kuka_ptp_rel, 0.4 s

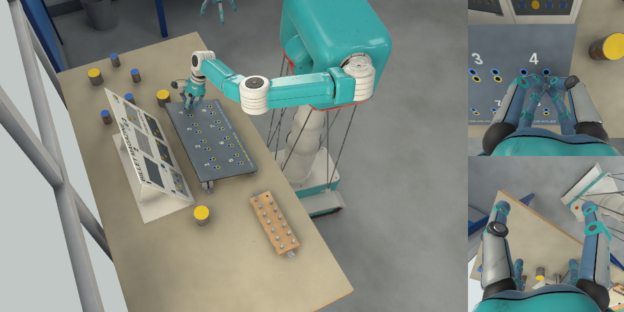R joints 57 101 -56 130 100 -81 -45, 322 -399 215, 0 0 -100, 0 100 0, 126, tips 0 -73 123, 72 0 123, 0 72 123, -72 0 123. L joints 88 13 -87 70 -109 74 43, 533 -16 112, 34 6 -94, 77 -58 24, 6, tips 0 11 122, 10 0 122, 0 -9 122, -9 0 122. Torso joints 512. Base. Camera 626 998 1303, -14 -52 -84, -97 26 0

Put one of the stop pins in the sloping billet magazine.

R: PTP_REL {A1 0.00, A2 -0.05, A3 -0.01, A4 -0.06, A5 -0.01, A6 -0.02, A7 -0.02}
L: PTP_REL {A1 -0.17, A2 -0.23, A3 -0.10, A4 -0.43, A5 -0.08, A6 -0.20, A7 -0.16}
L: GRIP(8.0)
L: SET_thumb({thumb_x 0.0, thumb_y 16.9, thumb_z 9.3})
L: SET_index({index_x 24.7, index_y -3.0, index_z 16.1})
L: SET_middle({middle_x -1.0, middle_y -21.9, middle_z 13.2})
L: SET_ring({ring_x -22.9, ring_y -3.0, ring_z 14.3})
